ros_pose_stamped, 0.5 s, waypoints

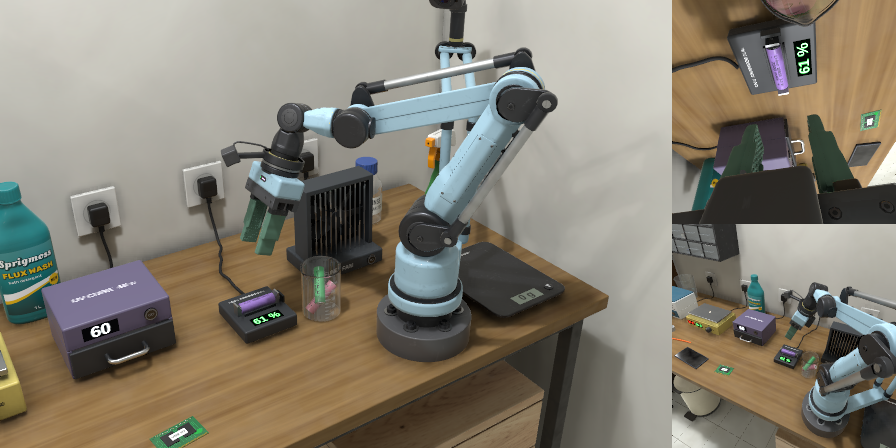R 280 19 161, 27 27 -92, -71 71 0, 44. Camera -74 998 738, 19 -86 -47, -98 -21 -1
pose: {position: {x: 0.2795, y: 0.0188, z: 0.1606}, orientation: {x: -0.376, y: 0.906, z: 0.074, w: 0.181}}
gripper: {position: 0.0436}

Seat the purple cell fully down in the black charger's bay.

finished: true
